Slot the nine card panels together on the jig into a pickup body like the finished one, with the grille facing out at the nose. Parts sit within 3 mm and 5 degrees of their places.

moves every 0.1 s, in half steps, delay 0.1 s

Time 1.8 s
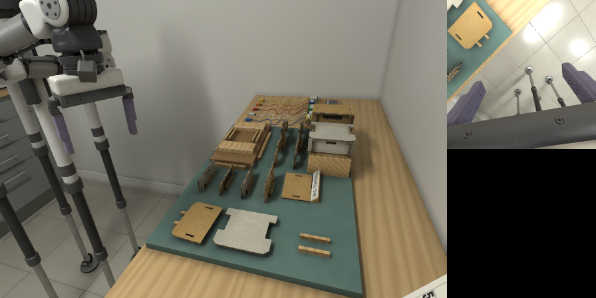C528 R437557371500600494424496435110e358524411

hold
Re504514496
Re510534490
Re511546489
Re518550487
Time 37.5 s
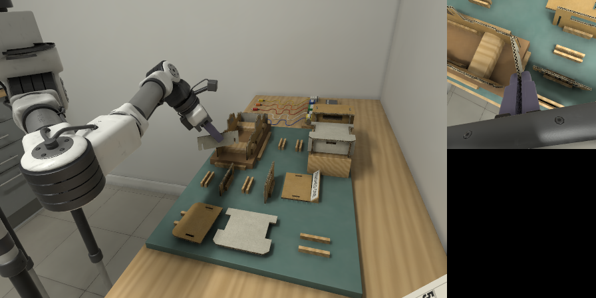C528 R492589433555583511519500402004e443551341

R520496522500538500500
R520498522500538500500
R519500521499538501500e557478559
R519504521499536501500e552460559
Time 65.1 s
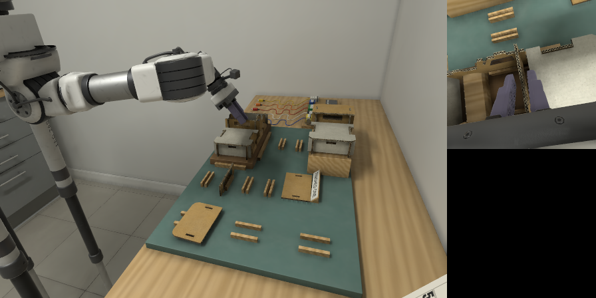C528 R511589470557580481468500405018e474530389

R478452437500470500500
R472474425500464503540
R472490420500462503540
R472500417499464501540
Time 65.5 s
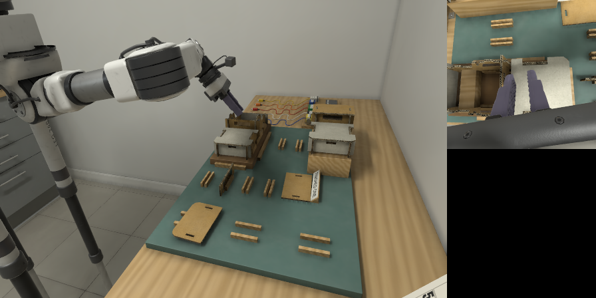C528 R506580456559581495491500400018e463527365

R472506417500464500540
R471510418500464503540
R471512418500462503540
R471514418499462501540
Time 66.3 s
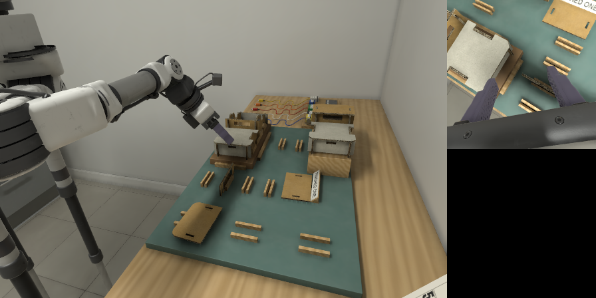C528 R493585421552582526544501410085e415537326

R472522420499462501500
R472526420499464501500
R471526421499462501500
R471528421499462501500
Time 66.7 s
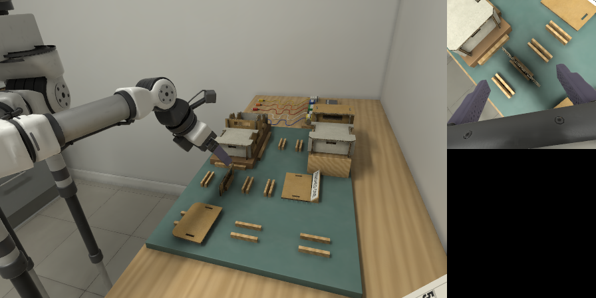C528 R487589404543582538566501425095e392543321

R471530421499462501500
R472532423499462501500
R472534423497462500500
R474536427497466500500
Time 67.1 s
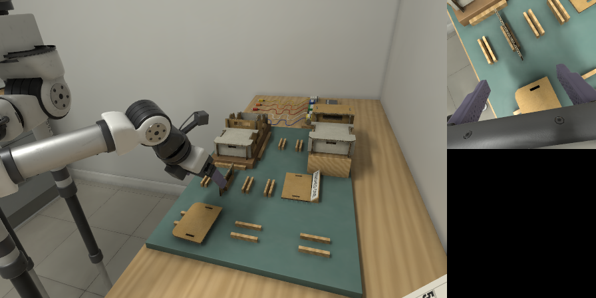C528 R481596387530582548584501446095e380551321

R478534442500476500500
R485530461500488500500
R493520479
hold
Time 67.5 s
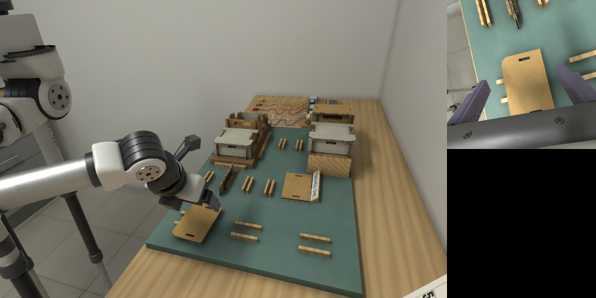C528 R476603376523582552591500459095e376555322

hold
hold
R501514499500498500500
R501528499
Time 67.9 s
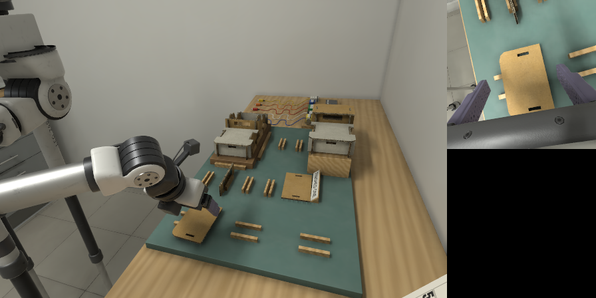C528 R476604375523583552591500459095e376556322

R500540500501498501500
R500542500
R500536500
R500524500
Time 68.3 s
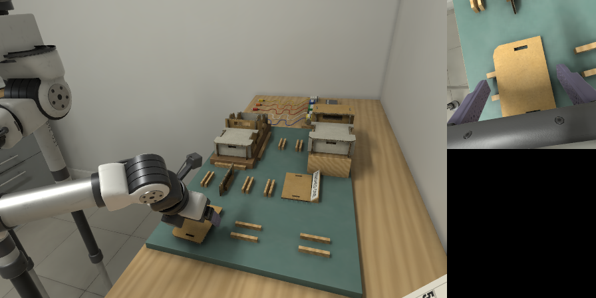C528 R476612375522582552592501460095e376560323

R499512499
hold
R500500500
R500500500499500501477
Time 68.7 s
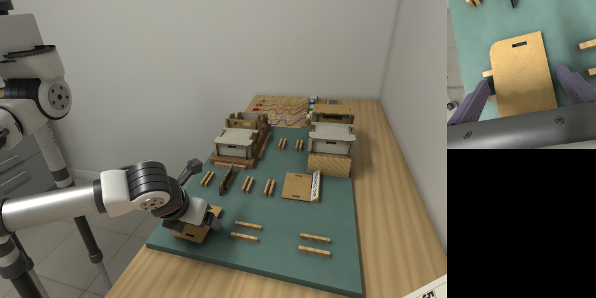C528 R476614375522582552592501460095e376561323

hold
R500500500500500500500
hold
hold
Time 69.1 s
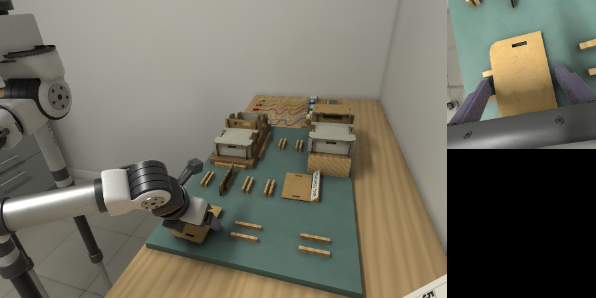C528 R476614375521583552592501460077e376560323

hold
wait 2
R501480501
R501458504500502500500
R506434520500512500500
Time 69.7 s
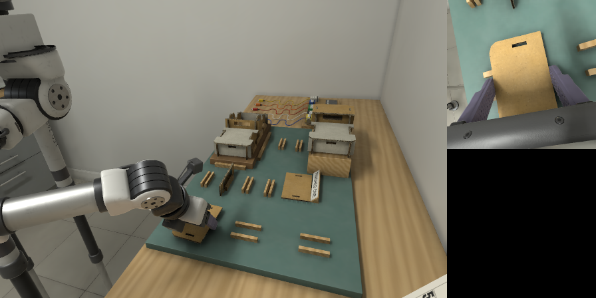C528 R476611375522583552592501460076e376558323

R513418538500522500500
R521418556500528500500e523456494
R525428572500530500500e537452494
R528438580500532500500
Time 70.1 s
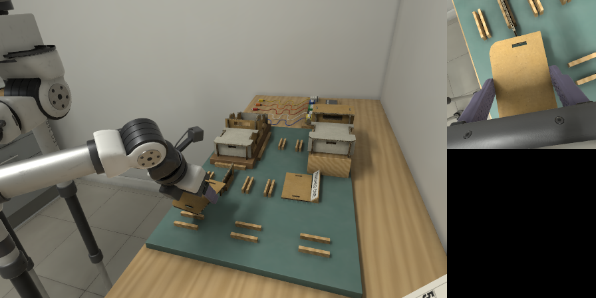C528 R480595385529583547584501446076e381548321

R529446587500532497500
R531456592501532499500
R532462593500532500500
R532466593500532500500
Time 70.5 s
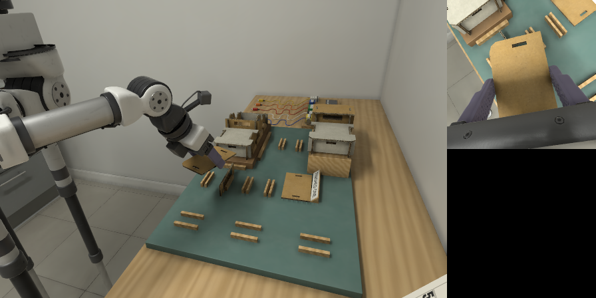C528 R486584403540583539569501428076e398534322

R532470596501532499500
R531476597501532499500
R534480597500534500500
R534482597500534500500
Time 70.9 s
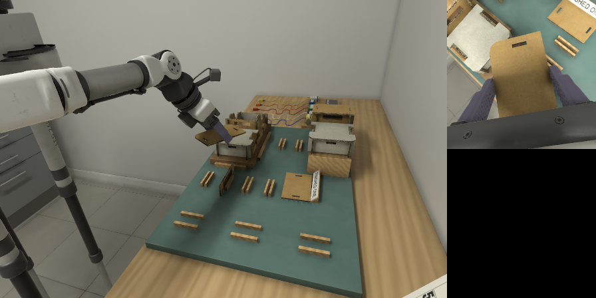C528 R493578424548583528551500414076e424521331

R534484597500532500500
R532488599500532500500
R532492599501532499500e613492607
R532496599501532499500e606516609
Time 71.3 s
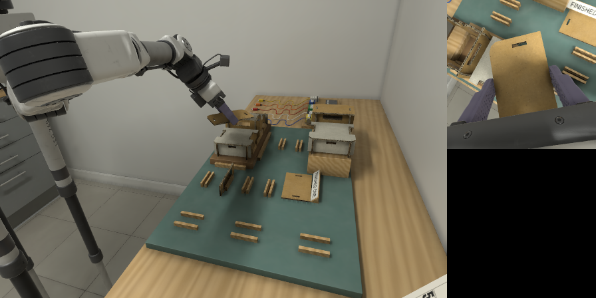C528 R501575445553583516529500404076e449515352

R532502599500532500500e595512620
R532504599500532500500
R531508600499530499500
R531512597500530500500
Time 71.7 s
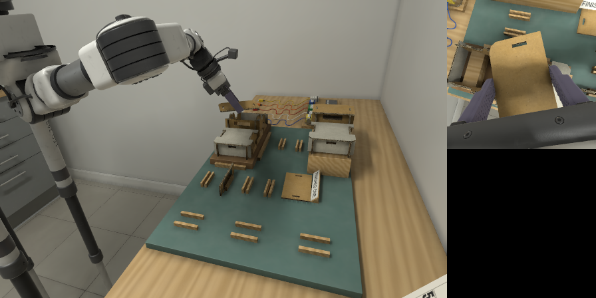C528 R508576466555583503505500400076e467516379

R531518597500530500500
R530528596500530500500
R528538592500530500500
R527552582500528500500
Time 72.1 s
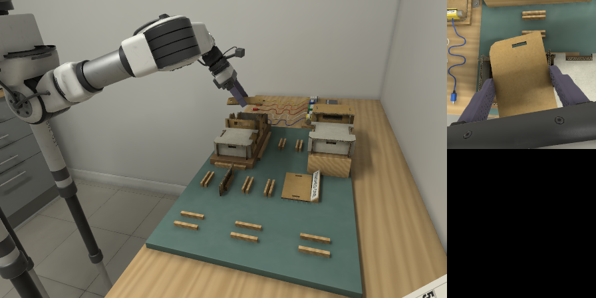C528 R515580486554584490483499402076e475520407

R522564569501526499500
R513564544501516499500
R507552521500506500500
R504528504
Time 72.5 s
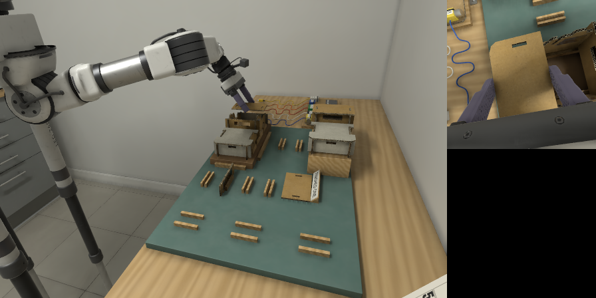C528 R518593499552583481467499405076e476529422

R501510499
hold
hold
R499506501503502497500
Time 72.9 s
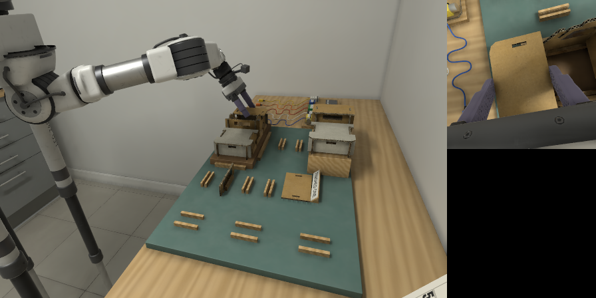C528 R519595499552583481467499405076e476530422

R499512501
R500514500501500496500
R500510500
R503506500500500500500
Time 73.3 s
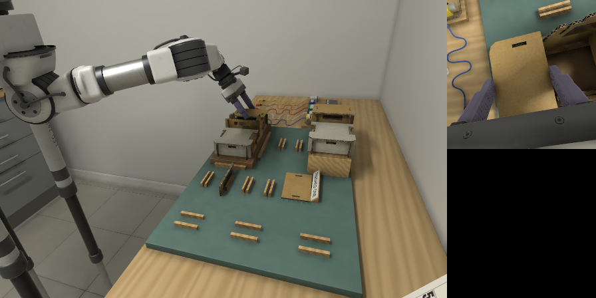C528 R519597499554582482467501406076e476531422

R507506498
R508506497
R508506497
R504508499
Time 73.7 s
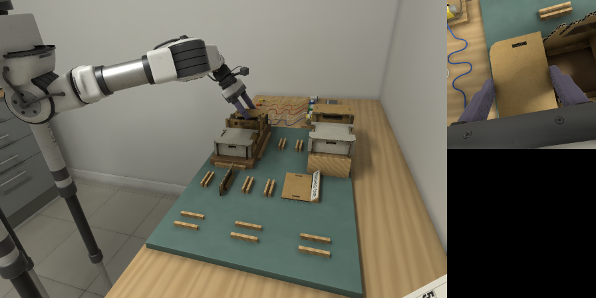C528 R520597499554582482467501406076e476531422

R497506500
R496510501
R497514500
hold
